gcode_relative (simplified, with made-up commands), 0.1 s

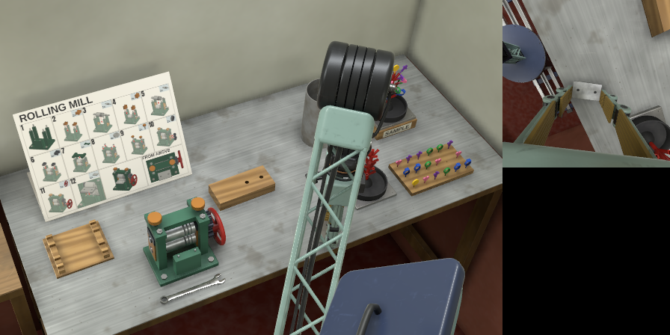R -412 -481 24, 0 0 -100, -54 -84 0, 71. Base. Camera 411 469 1611, -34 -58 -74, -88 47 4

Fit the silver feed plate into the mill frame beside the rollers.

G91 G1 X1.1 Y-0.1 Z7.0 A0.0 B-0.1 C-0.2 S61.1
